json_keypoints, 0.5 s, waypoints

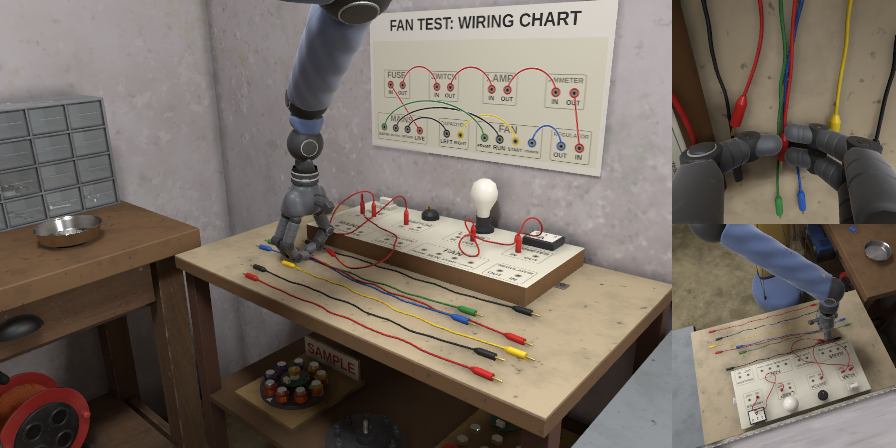R 837 -86 4, 2 11 -99, -98 20 0, 2, tips 0 -14 157, 15 10 159, -15 12 159. Base. Camera -93 -909 496, 75 58 -32, 60 -80 -4
{"arm": {"points": [833.8, -99.3, 123.5, 847.7, -88.3, 4.3, 825.9, -83.8, 4.3], "thumb": [0.0, -13.9, 157.2], "index": [15.2, 9.7, 158.5], "middle": [-15.2, 11.9, 159.0]}, "base": [0.0, 0.0, 0.000]}

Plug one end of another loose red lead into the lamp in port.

{"arm": {"points": [828.6, -129.5, 183.7, 857.3, -106.1, 69.1, 837.5, -105.4, 66.1], "thumb": [0.0, 1.1, 148.0], "index": [15.2, -2.2, 152.4], "middle": [-15.2, -2.0, 151.9]}, "base": [0.0, -0.1, -0.001]}
